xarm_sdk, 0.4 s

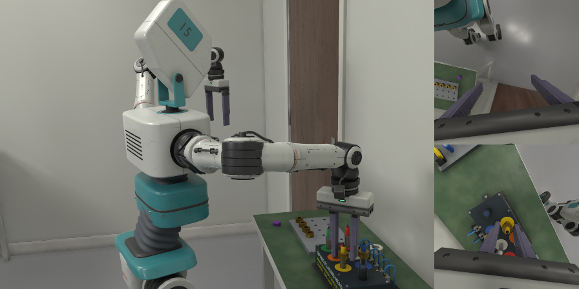R 308 -525 110, 0 0 -100, -50 87 0, 36. L 360 255 343, 0 0 -100, 0 100 0, 128. Base. Camera -417 -1294 652, 43 87 -23, 89 -45 -5
right.set_servo_cartesian([307.7, -524.8, 109.9, -180.0, 0.0, -150.2])
right.set_gripper_position(236)
left.set_servo_cartesian([359.7, 254.9, 343.4, -180.0, 0.1, -179.9])
left.set_gripper_position(850)
base.move(0.0, 0.0, 0.0)

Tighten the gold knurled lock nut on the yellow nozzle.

right.set_servo_cartesian([307.2, -524.6, 109.8, -180.0, 0.0, -99.6])
left.set_servo_cartesian([359.7, 254.9, 343.3, -180.0, 0.1, -179.9])
base.move(-0.1, 0.0, 0.0)
